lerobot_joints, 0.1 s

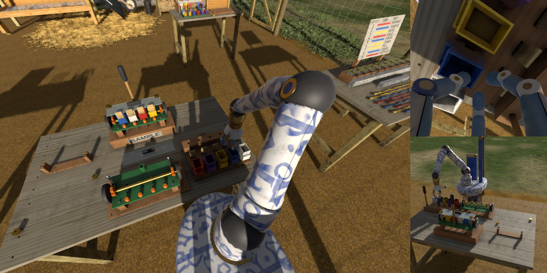R joints 58 34 39 115 -32 41 1, 430 -186 114, 0 0 -100, 100 -1 0, 25, tips 0 -21 146, 18 10 147, -18 10 146. Torso joints 585. Base. Camera 11 123 785, 60 -23 -77, -36 -93 0
{"j1.pos": 58.0, "j2.pos": 34.3, "j3.pos": 38.7, "j4.pos": 115.2, "j5.pos": -32.4, "j6.pos": 41.4, "j7.pos": 1.5, "grip.pos": 18, "thumb_x.pos": 0.0, "thumb_y.pos": -21.2, "thumb_z.pos": 146.4, "index_x.pos": 17.6, "index_y.pos": 10.0, "index_z.pos": 146.7, "middle_x.pos": -17.5, "middle_y.pos": 10.0, "middle_z.pos": 146.4, "t1.pos": 584.9, "forward.pos": 0.0, "left.pos": 0.0, "turn_left.pos": 0.0}

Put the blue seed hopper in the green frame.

{"j1.pos": 56.6, "j2.pos": 35.9, "j3.pos": 36.9, "j4.pos": 115.5, "j5.pos": -34.0, "j6.pos": 39.3, "j7.pos": 2.8, "grip.pos": 16, "thumb_x.pos": 0.0, "thumb_y.pos": -19.2, "thumb_z.pos": 146.4, "index_x.pos": 14.6, "index_y.pos": 9.1, "index_z.pos": 146.7, "middle_x.pos": -15.5, "middle_y.pos": 9.0, "middle_z.pos": 146.4, "t1.pos": 584.9, "forward.pos": 0.0, "left.pos": -0.1, "turn_left.pos": 0.0}
